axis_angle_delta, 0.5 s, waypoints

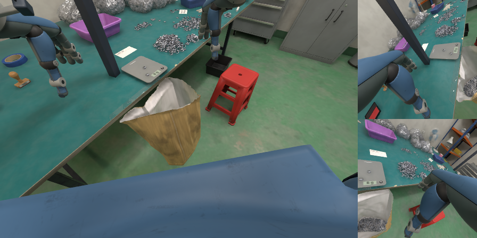R 713 -264 931, 0 0 -100, 100 0 0, 154, tips 26 -17 196, 37 167 198, 7 168 200, -22 168 194. L 583 289 943, 0 0 -100, -100 0 0, 154, tips 26 17 196, 37 -167 198, 7 -168 200, -22 -169 194. Camera 90 -13 1256, 58 -11 -81, -18 -98 0

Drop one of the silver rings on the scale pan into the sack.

right position: 0.1 0.0 0.0; gripper: 11.3; index: -1.0 0.0 -0.1; middle: 0.2 -9.1 -5.4; ring: 0.2 -9.5 -4.6
left position: 0.0 0.0 0.0; rotation: 0.50 0.08 -0.86 0.1
